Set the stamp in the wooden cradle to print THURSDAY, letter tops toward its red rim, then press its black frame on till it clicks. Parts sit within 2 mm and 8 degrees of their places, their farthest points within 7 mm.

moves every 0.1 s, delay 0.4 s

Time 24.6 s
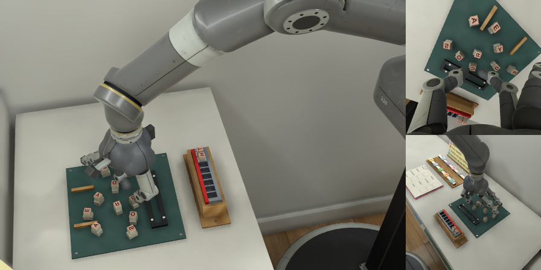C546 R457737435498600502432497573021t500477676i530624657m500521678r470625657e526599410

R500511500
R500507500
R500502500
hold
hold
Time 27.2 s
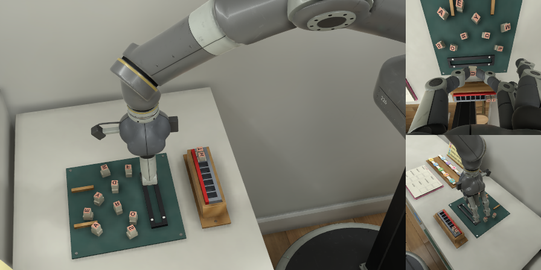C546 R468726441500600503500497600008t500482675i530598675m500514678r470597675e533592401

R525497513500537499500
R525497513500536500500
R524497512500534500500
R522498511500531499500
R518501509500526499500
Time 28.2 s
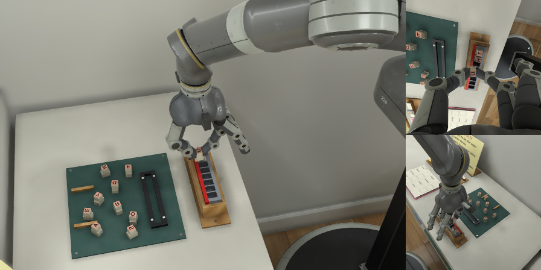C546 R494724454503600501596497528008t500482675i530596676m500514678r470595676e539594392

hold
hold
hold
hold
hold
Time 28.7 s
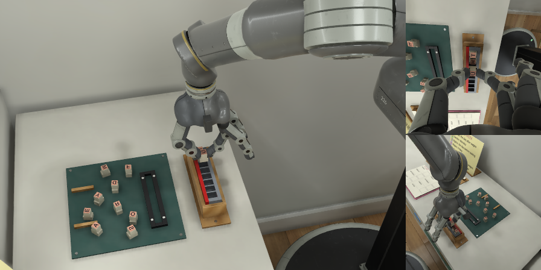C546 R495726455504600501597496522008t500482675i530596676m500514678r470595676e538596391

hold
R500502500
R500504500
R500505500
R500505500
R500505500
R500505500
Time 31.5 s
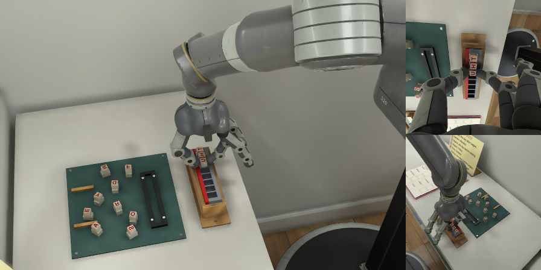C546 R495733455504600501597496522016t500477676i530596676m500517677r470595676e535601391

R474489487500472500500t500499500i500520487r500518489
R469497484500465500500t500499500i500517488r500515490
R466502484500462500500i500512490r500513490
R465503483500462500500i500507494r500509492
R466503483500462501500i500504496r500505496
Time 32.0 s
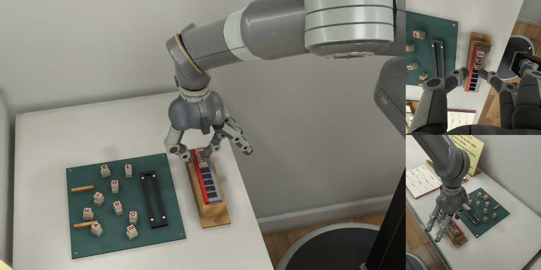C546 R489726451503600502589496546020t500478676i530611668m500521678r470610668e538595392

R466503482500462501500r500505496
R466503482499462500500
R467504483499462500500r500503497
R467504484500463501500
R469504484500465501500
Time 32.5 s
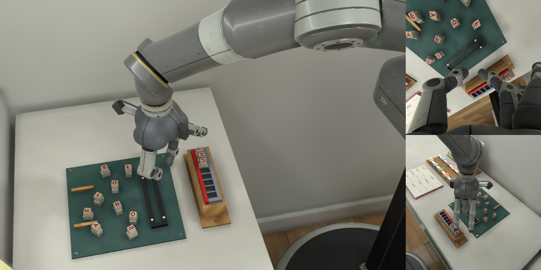C546 R468727441501600504527496596020t500477676i530624657m500521678r470623659e534596397

R474508486499470501500
R480515490499477501500e489515507
R487517494500486501500
R495515496500494500500
R499510499
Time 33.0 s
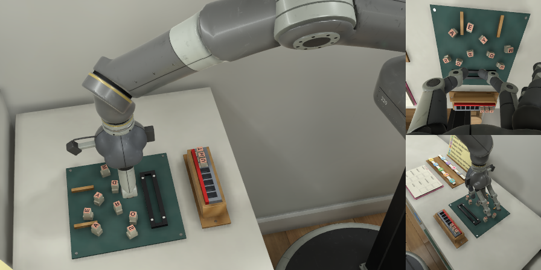C546 R452730433499600504466496594020t500477676i530624657m500521678r470624657e527601404

hold
hold
hold
hold
R500500500
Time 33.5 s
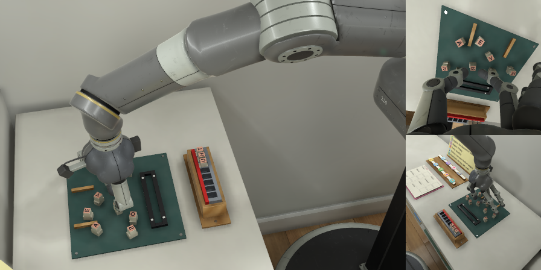C546 R448736431499600503454497588020t500477676i530624657m500521678r470624657e524607405

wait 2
R500506500
R499512500500499500500
R499514500
R500511500
R500506500
hold
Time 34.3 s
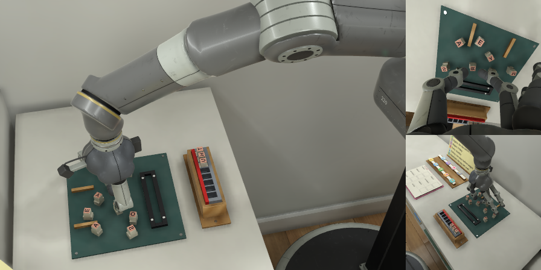C546 R448738431499600503454496589020t500477676i530624657m500521678r470624657e523609405

hold
hold
Rt500505500m500495500
hold
Rm500495500
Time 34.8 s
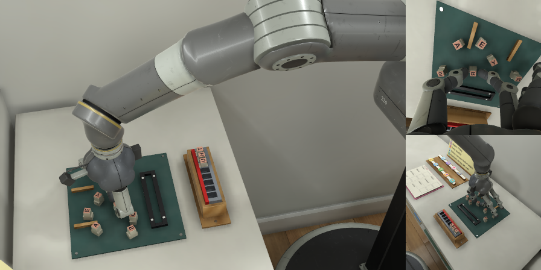C546 R448742431499600503453497588020t500477676i530624657m500521678r470624657e522611405

Rt500501500m500498499
Rt500505498i500498502m500492497r500497503
Rt500509496i500495505m500486494r500493506
Rt500511496i500493506m500483493
Ri500492506r500492506
R500495500i500492506r500492506
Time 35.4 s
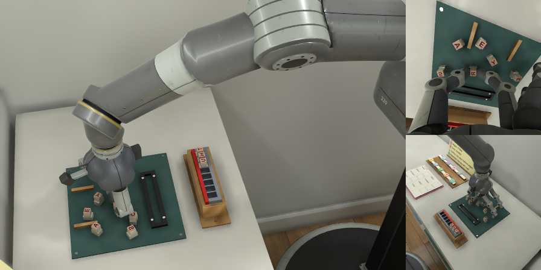C546 R448742431499600503453496588011t500481676i530624657m500516678r470624657e522611405

R500486500i500492506r500492506
R503475501500503500500i500492505r500492505
R509464503500509500500i500492505r500492505
R518466507500519500500i500492505r500492505
R528481511500531500500i500492505r500492505
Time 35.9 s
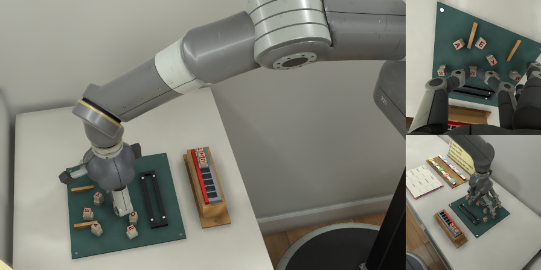C546 R448738431499600503454496588009t500482675i530612667m500514677r470611668e523609405

R534493514500538499500i500492505r500493504
R536497515500539499500
R536496515500539500500
R536496515500540500500e512497483
R535497515500540499500e511499483
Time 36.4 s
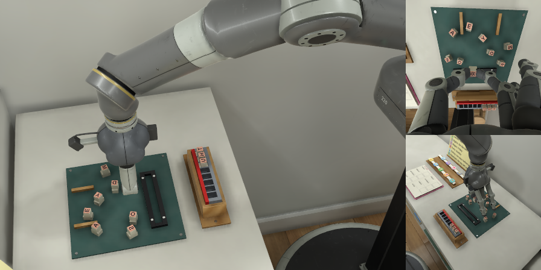C546 R460727435500600503496497600009t500482675i530601674m500514677r470601674e531597401

R535497514500539499500
R535497514500538499500
R534497514500536499500
R529498512500532499500
R524501510500527499500
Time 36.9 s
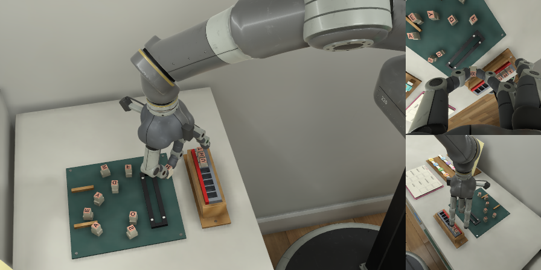C546 R480725444502600502567497574009t500482675i530598675m500514677r470599675e538594393

R517504508501519499500
R510507505501511499500
R505507501
R502504500500501500500
hold
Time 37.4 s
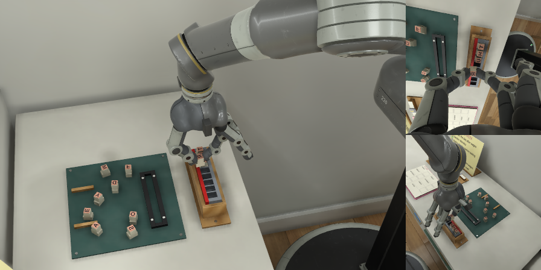C546 R495725450503600501597497525009t500482675i530598675m500514677r470599675e541594389

hold
hold
hold
hold
hold
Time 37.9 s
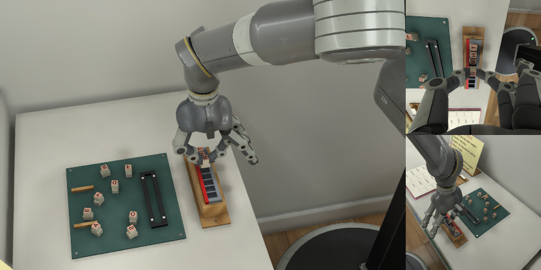C546 R496726451503600501597497522009t500482675i530598675m500514677r470599675e540596388

R500501500
R500503500
R500505500
R501505500
R501505500
R500505500
R500505500
R500505500
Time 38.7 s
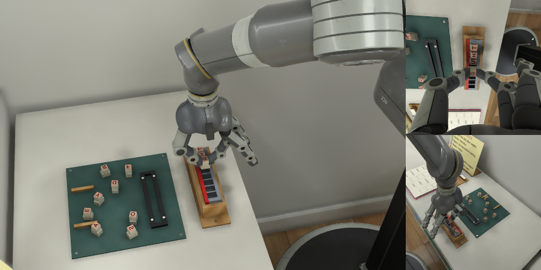C546 R496728450503600501597497522009t500482675i530598675m500514677r470599675e540597388

R500505500
R500504500
R500504500
R500505500
R500504500
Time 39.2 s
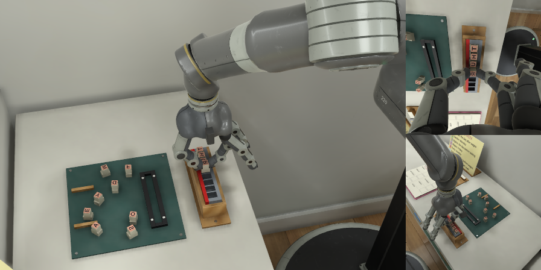C546 R496731450503600501597497522009t500482675i530598675m500514677r470599675e538599388

hold
hold
hold
Rt500508497m500489496r500499500
Rt500503499m500496499
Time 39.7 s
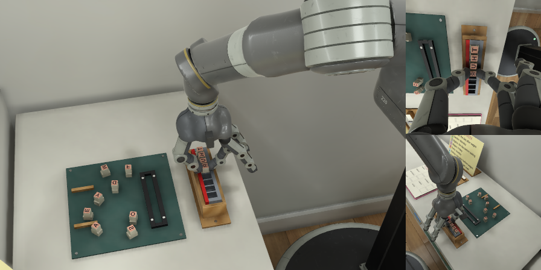C546 R496733450503600501597497522009t500482675i530598675m500514677r470599675e537600388

Rt500499500m500501500r500501500
Rt500498500m500502500r500501500
Rt500497500m500503500
Rt500497500
Rm500502500
Rt500499500m500502500
R501499501
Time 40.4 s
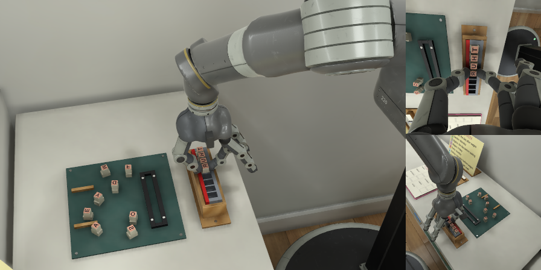C546 R496733450503600501597497522013t500481675i530598675m500516677r470599675e537600388

R501492501m500502500
R498484498i500509495r500508495
R486482487500496500500t500499500i500515491r500514491
R473486476500492500500i500519487m500501500r500519487
R464495468500490499500i500517488m500501501r500516489
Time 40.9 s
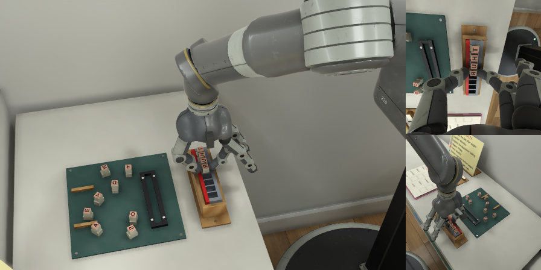C546 R496732451503600501597497522017t500478675i530598675m500519677r470599675e538599388

R459502463500488500500i500512490r500512491
R457505461500487500500t500499500i500507494r500507494
R458505462500488500500i500504497
R460506463499488501500r500504497e493522495
R463508466499489501500i500501499e492522497
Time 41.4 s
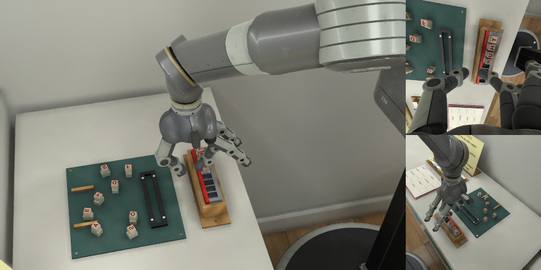C546 R483726439504600501594496534020t500478675i530619662m500521678r470619662e541600385

R471513474500492501500
R480517483499494501500r500501499
R490517491499497501500
R497513497
hold
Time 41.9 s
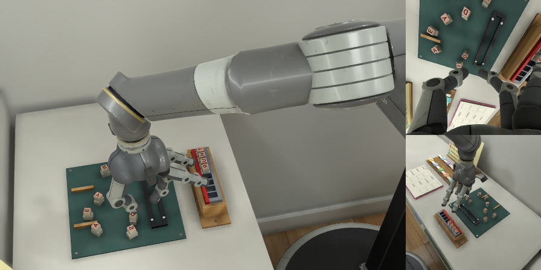C546 R461730419504600503584495555021t500477676i530624657m500521678r470624658e536612382

R500501501
hold
hold
hold
R500506500
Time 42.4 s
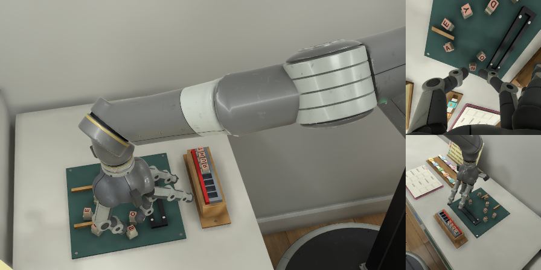C546 R458736415503600502582496558021t500477676i530624657m500521678r470624657e534616383

R500512501
R500514501
R500511501
R500506500
R500502500
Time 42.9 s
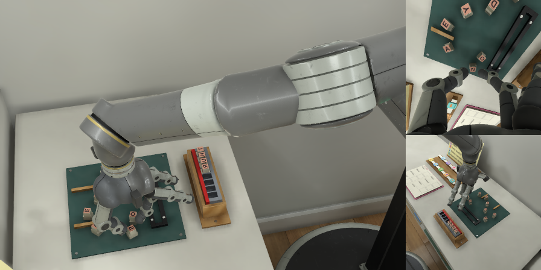C546 R458739415503600502582496558021t500477676i530624657m500521678r470624657e534618383

hold
hold
Rt500504500m500495500
hold
Rm500495500
Rt500504501m500497500
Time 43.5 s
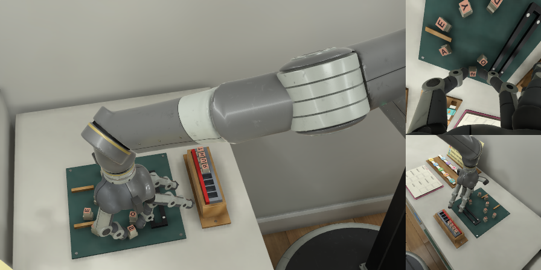C546 R457742415503600502582496558020t500477676i530624657m500521678r470624657e533620383

Rt500503499i500499501m500494498r500499501
Rt500507497i500494505m500488495r500494505
Rt500510495i500493506m500482492r500493506
Rt500509496i500492506m500484493r500492506
R500495500t500510496i500492506m500483493r500492506
R500487500i500492506r500492506
R502475501500496500500i500492505r500492505
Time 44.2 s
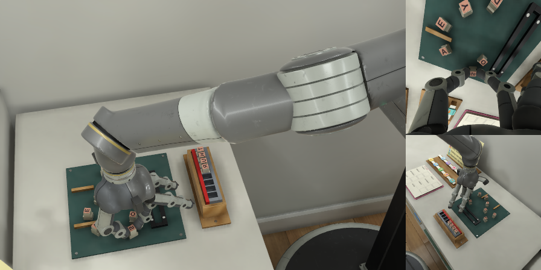C546 R457742415503600502582496558009t500482675i530621660m500515678r470621660e533620383

R505463504500490500500i500492505r500492505
R510466508500481500500i500492505r500492505
R515482512500470499500i500492505r500492505
R518494514500463499500i500492505r500492505
R519498515500461500500i500492504r500494503
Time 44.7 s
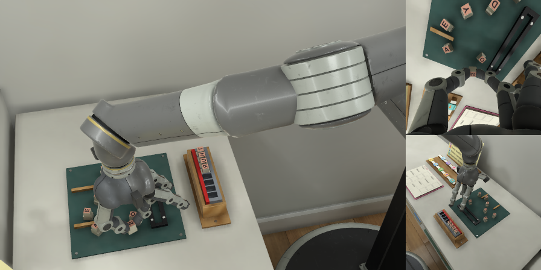C546 R458734416503600502579497562008t500482675i530609668m500514678r470609669e536612384

R520497515500461500500
R521497515501461500500
R520498515501461500500i500498501r500498501
R520498515500461499500
R520497516500461499500e502478525
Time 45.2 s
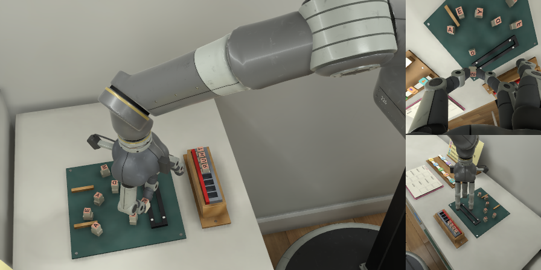C546 R467727423500600503527497596008t500482675i530598675m500514678r470598675e538595391

R520497516500461499500
R520497514500461499500
R519497515500461500500
R519498516500461500500
R520498516500461500500
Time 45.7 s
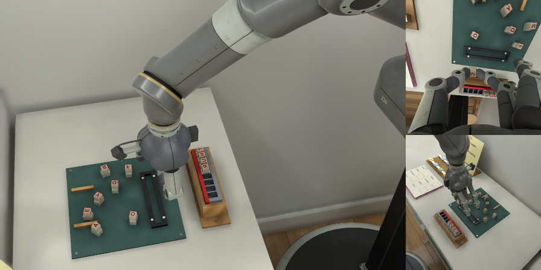C546 R479725432498600503446496584008t500482675i530595676m500514678r470596676e540581405

R519497515500462499500
R518497514500464499500
R516499513500468500500
R514501511500473500500
R510504507500481499500
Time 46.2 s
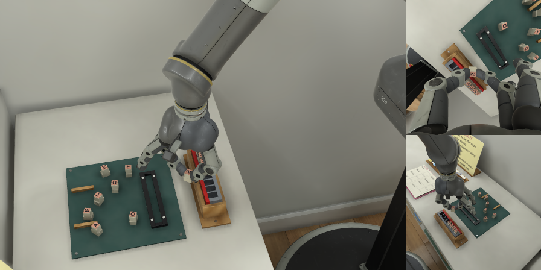C546 R489724440496600501405496531008t500482675i530595677m500514678r470596676e542571424

R505508504500490499500
R502507502500495500500
hold
hold
R500500500
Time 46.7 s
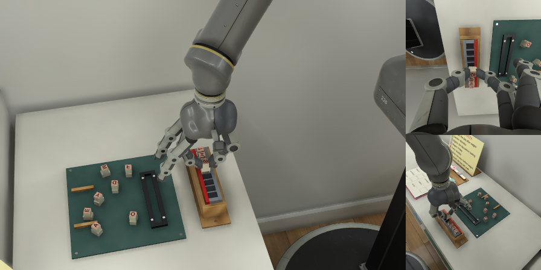C546 R496725446496600499402496480008t500482675i530595677m500514678r470596676e542568435

hold
hold
hold
hold
R500502500
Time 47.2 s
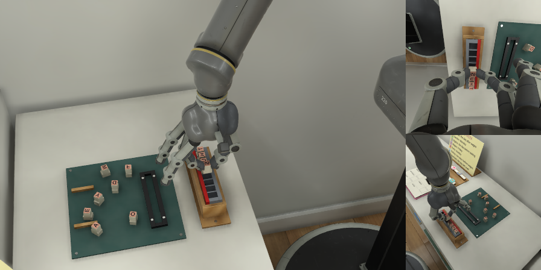C546 R497726446496600499403496478008t500482675i530595677m500514678r470596676e542568436

R501504500
R501504500
R501504500
R500505500
R500505500
R500505499
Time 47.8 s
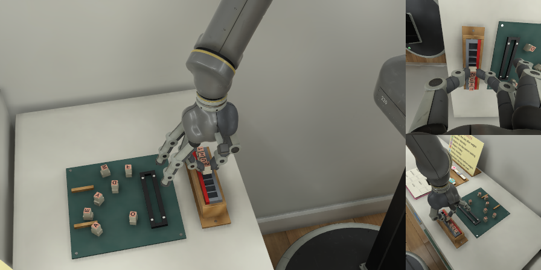C546 R497727446496600499403496478008t500482675i530595677m500514678r470596676e541569436

R500505499
R500505500
R500505500
R500504500
R500504500
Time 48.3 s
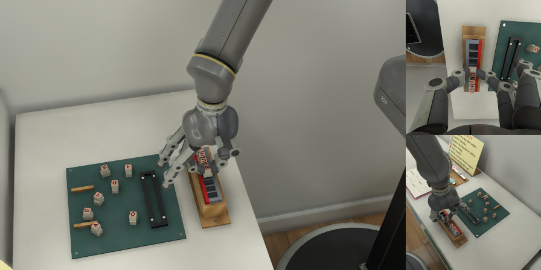C546 R497730446496600499403496478008t500482675i530595677m500514678r470596676e539571436

R500504500
hold
hold
hold
Rt500505498m500492497
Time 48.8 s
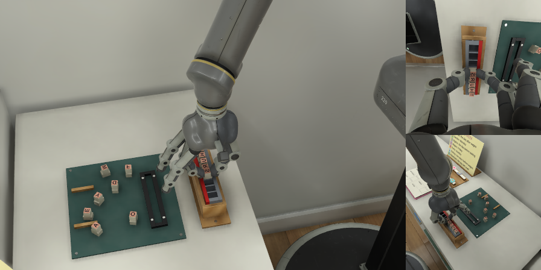C546 R497733446496600499403496478008t500482675i530595677m500514678r470596676e537573437

Rt500499500m500499500
Rt500498500m500501500
Rt500498500m500503500
Rt500497500m500504500
Rm500503500
hold
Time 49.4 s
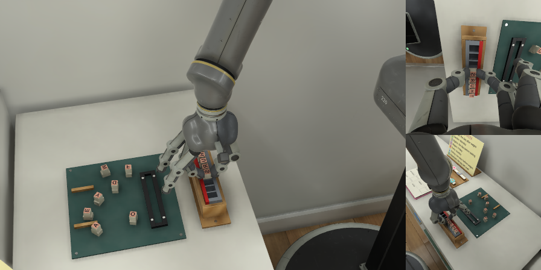C546 R497733446496600499403496478010t500481675i530595677m500515678r470596676e537573437

Rt500501500m500502500
R500496500
R500488500
R494483500500506500500t500499500i500514493m500502500r500513493
R483482500500517500500i500519490r500517490
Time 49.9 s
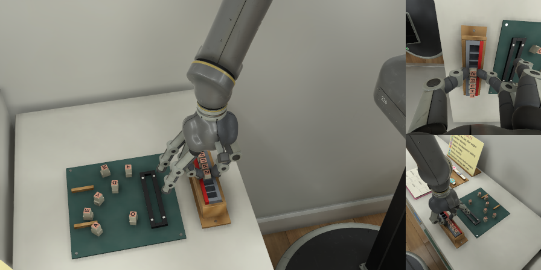C546 R497733446496600499403496478016t500478675i530595677m500518677r470596676e537573437

R472488500500526500500i500517490m500502501r500516490
R465497500500532499500t500499501i500512491r500515489
R462502500500536499500i500509493r500513490
R461504500500537500500i500510491r500510492
R462504500501537501500i500508494r500506495e485528472
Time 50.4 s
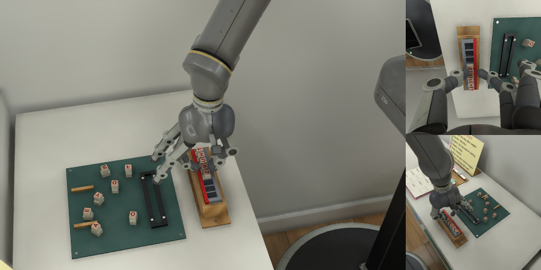C546 R492726446496600500400496495019t500478675i530609669m500520677r470608669e540571431

R462503500501537501500e486530473
R461503499500537501500e485531478
R461503500500537501500
R462504501500535501500
R465506500500533501500
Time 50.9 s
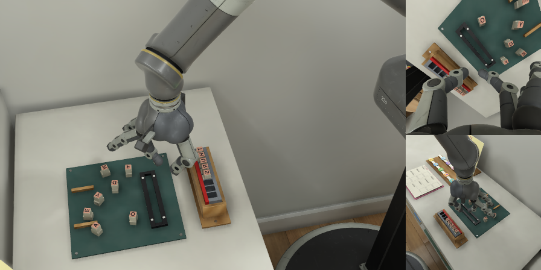C546 R471727446498600502421497561021t500477676i530623658m500521678r470624658e531585416

R471510500500528501500
R478515500500521501500
R486517501500513501500
R494515501500506501500
R499509501
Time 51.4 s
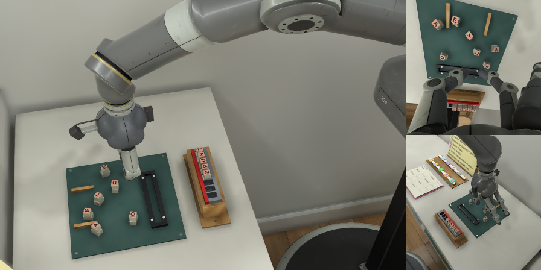C546 R450729445500600503477497597021t500477676i530624657m500521678r470624657e523605410

hold
hold
hold
hold
hold
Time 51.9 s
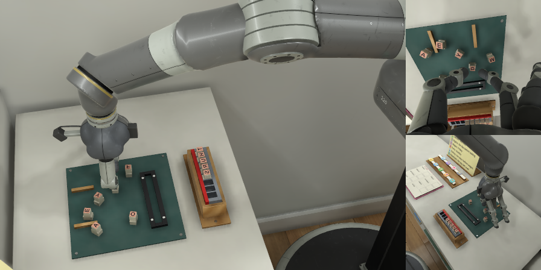C546 R445736446500600503494497600021t500477676i530624657m500521678r470624657e520612410

R500506499
R500512499
R500514500
R500511501
R500506501
hold
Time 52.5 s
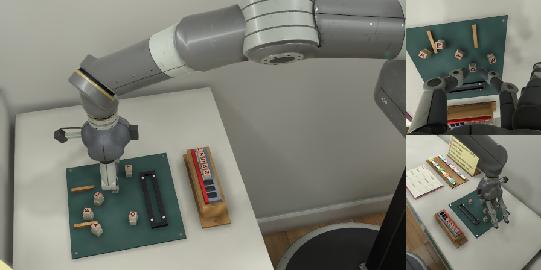C546 R445739445500600503494497600021t500477676i530624657m500521678r470624657e520614410

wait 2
Rt500506500m500494500
hold
Rm500494500
Rt500504499i500499501m500495498r500499501
R500495500t500507497i500494505m500489495r500494505
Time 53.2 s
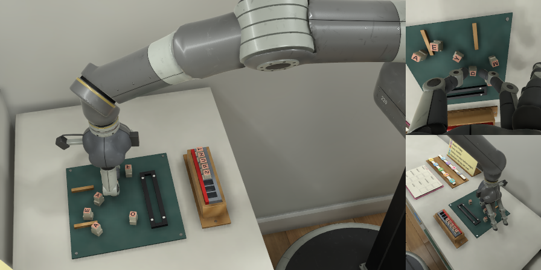C546 R445742446500600503494497600021t500477676i530624657m500521678r470624657e519616410

R500487500t500509496i500493506m500486494r500493506
R503476499500497500500t500508497i500492506m500488496r500492506
R508465499500493500500t500508497i500492506m500487495r500492506
R518466498500484499500t500509496i500492506m500486494r500492506
R531480497500471499500i500492505r500492505
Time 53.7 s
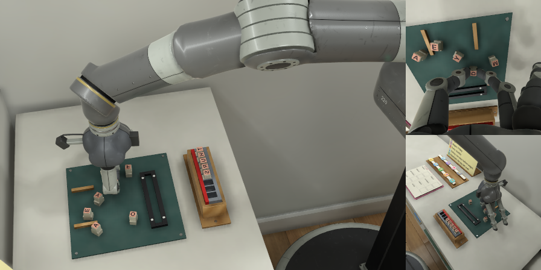C546 R445741446499600503494497600009t500483676i530621660m500515678r470621660e519614410

R538492497500464500500i500492505r500492505
R540495498500462500500i500492505r500492505
R541496497500462499500t500510496i500492505m500484493r500492505e517468511
R541496496501462499500i500492505r500492505e517470513
R540496497501462499500i500494503r500493503e517471519
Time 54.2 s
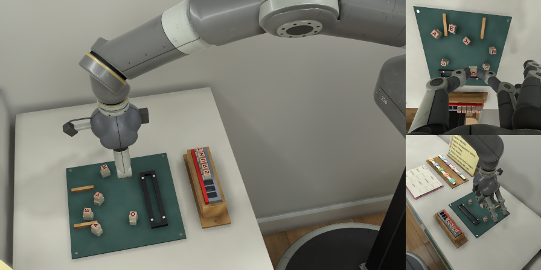C546 R455727445498600503461496592009t500483675i530609669m500515678r470609669e528593412

R541496498500462499500e516473522
R540497498500463499500r500497501
R537497497500465499500i500498501r500498501
R532498497500470499500
R526500498500475499500
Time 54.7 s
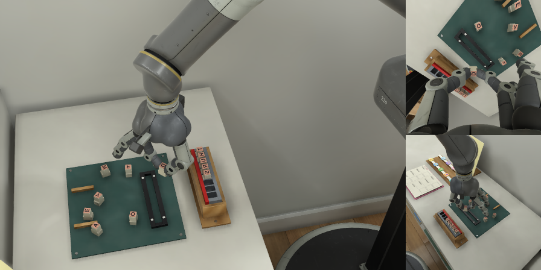C546 R478725443496600502409496541008t500483675i530598675m500515678r470597675e538576421

R519504498500482499500
R511508499500490499500
R505507500500496499500
hold
hold
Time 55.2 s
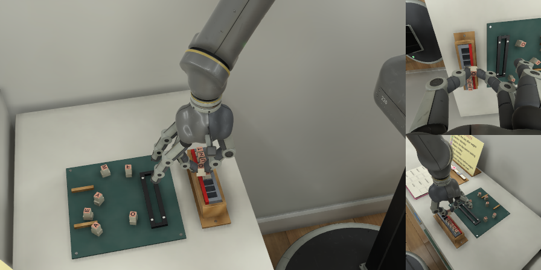C546 R496724442496600500401496484008t500483675i530596676m500515678r470595676e544567431

hold
hold
hold
hold
hold
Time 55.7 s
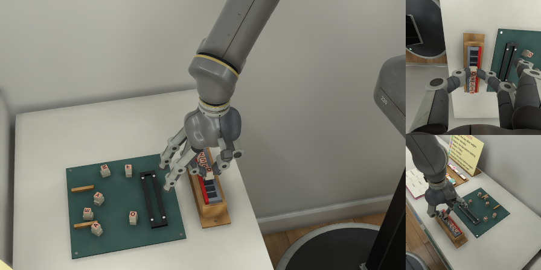C546 R498726442497600499403497477008t500483675i530596676m500515678r470595676e543568432

R499501500
R499503500
R499505500
R499505500
R500505500
R500505500
R500505500
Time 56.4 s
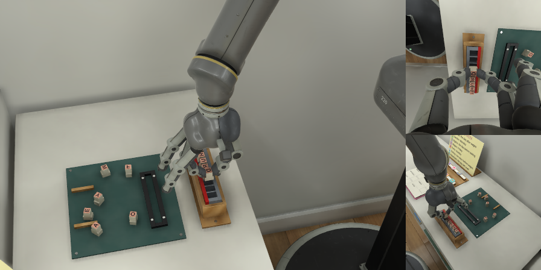C546 R498728442497600500403497478008t500483675i530596676m500515678r470595676e541569432

R500505499
R500505499
R500504500
R500504501
R500505500
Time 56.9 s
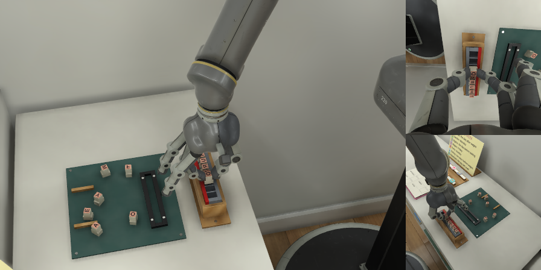C546 R498730442497600499403497478008t500483675i530596676m500515678r470595676e539571432

R500504500
hold
hold
Rt500508497i500499500m500488495
Rt500503499i500499500m500496499
